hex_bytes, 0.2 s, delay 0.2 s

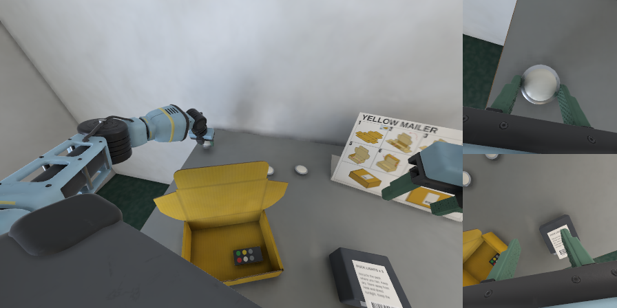R 327 247 150, 9 97 22, 91 1 -41, 62. L -132 505 645, 7 91 42, 99 0 -17, 56. Base. Head 26 42. Camera 554, 0 67 74, 100 0 0

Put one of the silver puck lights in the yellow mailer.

97F7189C88338B17925137A98935A87E17C085A89A800800800800800
